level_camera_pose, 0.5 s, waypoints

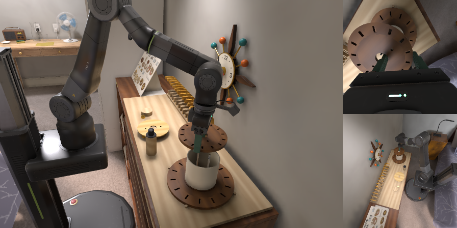R 110 429 571, -1 100 0, -33 0 -95, 69. Base. Camera 655, 2 49 87, 100 -4 0
R527607393499600500467500405069 B500500500

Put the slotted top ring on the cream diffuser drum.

R530613388499600500467500405059
